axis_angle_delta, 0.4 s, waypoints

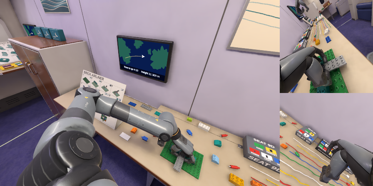R 591 -376 983, 0 0 -100, 98 17 0, 26, tips 17 17 107, 27 75 108, 6 44 75, -13 41 67. L 455 114 806, -3 -3 -100, -34 94 -2, 14, tips 17 -25 107, 26 -66 109, 6 -45 64, -14 -43 57. Base. Head 45 35. Camera 109 62 1398, 58 58 -57, 71 -71 0

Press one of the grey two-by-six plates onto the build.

right position: 0.2 0.0 -0.1; rotation: -0.48 0.25 -0.84 0.4; gripper: 2.6; thumb: -0.1 -0.1 0.0; index: 0.0 0.1 0.0; middle: 0.0 0.0 -0.1; ring: 0.0 0.0 0.0
left position: -0.2 0.0 -0.6; rotation: 0.30 0.95 -0.05 0.6; gripper: 0.0; thumb: 0.1 -0.4 -0.2; index: -0.1 0.6 -0.2; middle: 0.0 0.0 -0.1; ring: 0.0 0.0 -0.1
base: 0.0 0.0 -0.1
